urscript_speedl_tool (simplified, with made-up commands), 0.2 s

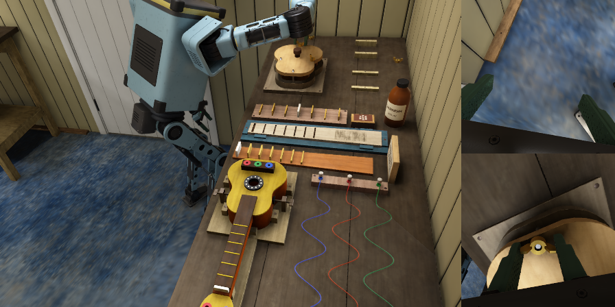R 246 832 1683, 0 100 0, 90 -1 -45, 41. L -291 1464 1938, 52 85 -5, -12 1 -99, 110. Base. Camera 1825, -7 66 74, 99 10 0

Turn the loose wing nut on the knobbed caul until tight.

right: speedl(in_tool([0.000, 0.000, 0.000, 0.00, 0.02, 0.55]), a=5)
right: rq_move(184)
left: speedl(in_tool([0.000, 0.000, 0.000, 0.00, 0.00, 0.00]), a=5)
left: rq_move(0)
set_base([0.000, 0.000, 0.00])
